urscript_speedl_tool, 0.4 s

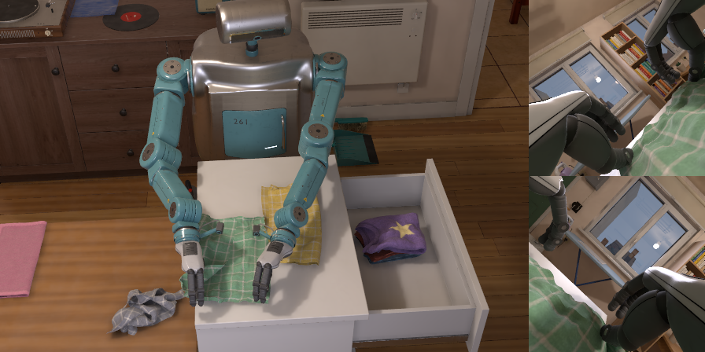R -186 1362 1150, 6 86 -51, 10 -51 -85, 22, tips 15 28 124, 21 65 125, 4 65 125. L -33 1364 1159, -20 75 -63, 23 67 71, 21, tips 16 -29 124, 21 -66 125, 4 -66 125. Base. Camera 1600, -1 65 76, 100 2 0

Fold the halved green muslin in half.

speedl(in_tool([-0.003, 0.012, -0.020, -0.05, 0.04, -0.06]), a=5) # right
rq_move(195) # right
set_thumb([0.000, 0.000, 0.000]) # right
set_index([0.000, 0.000, 0.000]) # right
set_middle([0.000, 0.000, 0.000]) # right
speedl(in_tool([-0.003, -0.019, -0.016, 0.04, 0.01, 0.02]), a=5) # left
rq_move(194) # left
set_thumb([0.000, 0.000, 0.000]) # left
set_index([0.000, 0.000, 0.000]) # left
set_middle([0.000, 0.000, 0.000]) # left
set_base([0.000, 0.000, 0.000])
